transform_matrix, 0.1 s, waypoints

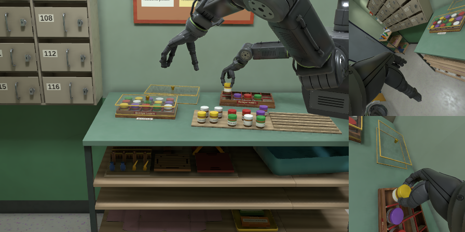R 601 -508 105, 0 0 -100, 95 -32 0, 31, tips 13 16 104, 20 60 105, 5 60 105, -9 36 47, -18 35 43. L 462 235 349, 0 0 -100, -100 0 0, 81, tips 13 10 103, 18 -89 104, 3 -90 105, -11 -90 102, -24 -88 86. Base. Camera -62 1192 581, 47 -82 -34, -87 -50 1
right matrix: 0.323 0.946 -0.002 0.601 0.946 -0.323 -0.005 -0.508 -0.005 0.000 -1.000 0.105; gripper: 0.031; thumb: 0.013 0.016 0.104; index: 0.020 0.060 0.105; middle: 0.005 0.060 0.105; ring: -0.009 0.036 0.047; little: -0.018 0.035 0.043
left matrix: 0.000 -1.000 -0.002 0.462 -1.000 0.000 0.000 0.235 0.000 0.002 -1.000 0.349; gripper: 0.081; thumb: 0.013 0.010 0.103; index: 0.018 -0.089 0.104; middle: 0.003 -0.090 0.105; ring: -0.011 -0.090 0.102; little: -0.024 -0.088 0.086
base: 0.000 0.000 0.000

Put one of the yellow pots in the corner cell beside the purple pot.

right matrix: 0.313 0.950 -0.002 0.601 0.950 -0.313 0.005 -0.506 0.004 -0.003 -1.000 0.066; gripper: 0.017; thumb: 0.013 0.029 0.102; index: 0.019 0.054 0.105; middle: 0.005 0.053 0.103; little: -0.018 0.034 0.044
left matrix: 0.000 -1.000 -0.001 0.462 -1.000 0.000 0.000 0.236 0.000 0.001 -1.000 0.349
